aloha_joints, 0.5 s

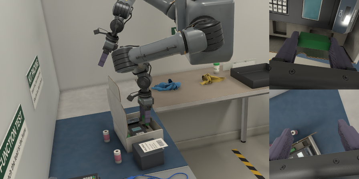R joints 127 33 -118 122 -66 -7 -4, 508 -150 390, 50 0 -87, 0 -100 0, 91. L joints 80 -2 -115 102 -70 -19 32, 309 -36 88, 8 3 -100, 31 -95 0, 60. Torso joints 496. Base. Camera 311 1341 797, 3 -93 -37, -100 1 -10
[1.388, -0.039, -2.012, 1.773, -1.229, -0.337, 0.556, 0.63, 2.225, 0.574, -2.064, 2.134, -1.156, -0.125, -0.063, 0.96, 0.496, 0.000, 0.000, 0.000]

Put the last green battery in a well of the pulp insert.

[1.335, -0.098, -2.037, 1.660, -1.194, -0.350, 0.514, 0.57, 2.225, 0.576, -2.064, 2.135, -1.155, -0.125, -0.064, 0.96, 0.496, 0.000, 0.000, 0.000]
